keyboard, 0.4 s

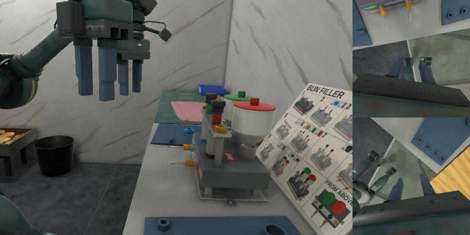R -118 56 347, -1 100 -1, 79 1 -62, 44. L -110 87 578, 0 100 2, -39 2 -92, 44. Base. Camera 330, 1 26 97, 100 -5 0

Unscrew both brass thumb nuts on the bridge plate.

L> d16 r29 s3 q4
